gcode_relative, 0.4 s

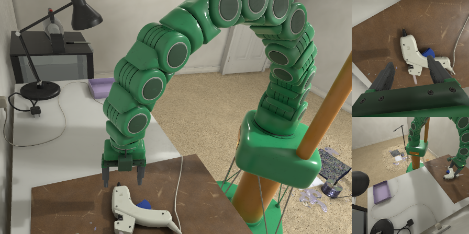R 464 532 875, 1 0 -100, -87 -50 0, 76. Camera 265 943 1388, 18 -82 -54, -94 -30 15

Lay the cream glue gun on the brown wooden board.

G91 G1 X-5.3 Y9.0 Z19.0
